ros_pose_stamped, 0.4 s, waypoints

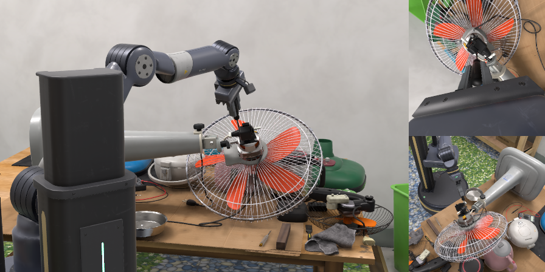R 262 -685 368, 37 -49 -79, -29 75 -59, 21. Camera -1120 416 683, 79 -57 -22, -58 -82 1
pose: {position: {x: 0.2620, y: -0.6846, z: 0.3680}, orientation: {x: -0.197, y: 0.926, z: -0.291, w: 0.135}}
gripper: {position: 0.0206}

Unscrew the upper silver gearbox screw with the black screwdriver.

pose: {position: {x: 0.2632, y: -0.6859, z: 0.3644}, orientation: {x: -0.570, y: 0.759, z: -0.317, w: 0.001}}
gripper: {position: 0.0002}
